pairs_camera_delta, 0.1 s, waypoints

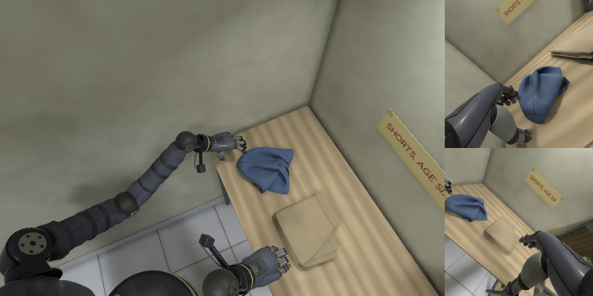R 96 303 777, 9 46 89, 86 -48 16, 96, tips 15 -12 123, 21 106 124, 4 106 125, -13 107 122, -28 104 102. L 42 26 1141, 33 37 87, -91 38 19, 67, tips 15 -6 125, 21 -88 126, 4 -88 125, -12 -89 122, -27 -90 109. Base. Camera 1916, -9 -46 -89

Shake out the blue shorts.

R: position x=+0 y=+0 z=+0 | L: position x=+3 y=+4 z=+7 grip=-1 thumb thumb_x=+0 thumb_y=+0 thumb_z=+0 index index_x=+0 index_y=+0 index_z=+0 middle middle_x=+0 middle_y=+0 middle_z=+0 ring ring_x=+0 ring_y=+1 ring_z=+0 little little_x=-1 little_y=-1 little_z=+0
